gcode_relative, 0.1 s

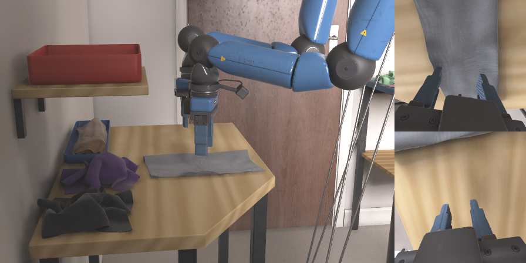R 452 -207 66, 0 10 -99, 100 5 0, 35. L 451 -17 56, 0 0 -100, -32 -95 0, 61. Base. Camera 614 1100 402, -13 -96 -27, -99 13 0

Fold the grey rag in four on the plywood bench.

T2 G91 G1 X-0.6 Y1.4 Z0.2 A0.0 B0.0 C-3.4 S56.3
